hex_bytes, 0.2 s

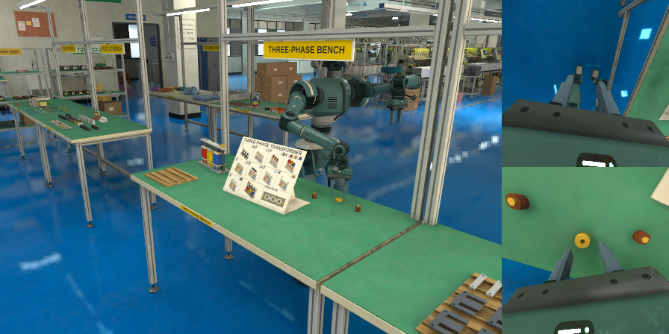R 414 658 1680, 0 100 0, -97 0 23, 49. L 767 382 1995, 0 100 0, -86 0 -51, 43. Base. Camera 1506, 0 30 95, 100 0 0

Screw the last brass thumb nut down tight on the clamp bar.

8098008007FE7F68068D58008008008008008009B2800800800
